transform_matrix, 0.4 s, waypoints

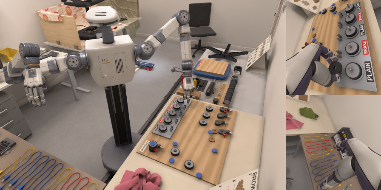R 380 -365 416, 0 0 -100, 100 0 0, 96, tips 15 -12 123, 21 106 124, 4 106 125, -13 107 122, -28 104 102. L 179 477 86, 0 1 -100, -96 28 0, 32, tips 15 -23 124, 24 -70 125, 5 -70 125, -10 -43 56, -22 -42 51. Base. Camera 1268 -71 959, -80 17 -58, 25 97 -5
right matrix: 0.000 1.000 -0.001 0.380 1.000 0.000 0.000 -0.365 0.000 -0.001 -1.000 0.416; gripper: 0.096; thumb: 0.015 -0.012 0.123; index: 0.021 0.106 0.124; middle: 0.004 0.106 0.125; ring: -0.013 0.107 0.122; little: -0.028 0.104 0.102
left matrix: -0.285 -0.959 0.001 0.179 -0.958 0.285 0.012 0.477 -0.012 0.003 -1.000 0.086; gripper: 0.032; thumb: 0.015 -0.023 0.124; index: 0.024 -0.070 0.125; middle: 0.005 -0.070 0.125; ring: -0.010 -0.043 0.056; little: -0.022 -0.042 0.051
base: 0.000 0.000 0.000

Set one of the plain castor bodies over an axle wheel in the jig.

right matrix: 0.000 1.000 -0.001 0.380 1.000 0.000 0.000 -0.364 0.000 -0.001 -1.000 0.416
left matrix: -0.368 -0.930 -0.002 0.156 -0.930 0.368 0.000 0.452 0.000 0.002 -1.000 0.086; gripper: 0.017; thumb: 0.017 -0.042 0.119; index: 0.022 -0.058 0.122; middle: 0.006 -0.062 0.122
